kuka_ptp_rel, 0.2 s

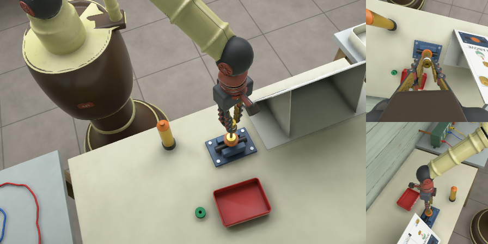R joints -48 30 24 71 0 55 -157, 490 504 186, 0 0 -100, -41 91 0, 24. Torso joints 246. Camera 932 381 995, -50 -2 -87, 16 98 -11

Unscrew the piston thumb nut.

PTP_REL {A1 0.02, A2 -0.01, A3 0.00, A4 0.00, A5 0.06, A6 0.05, A7 -7.55}
GRIP(38.5)
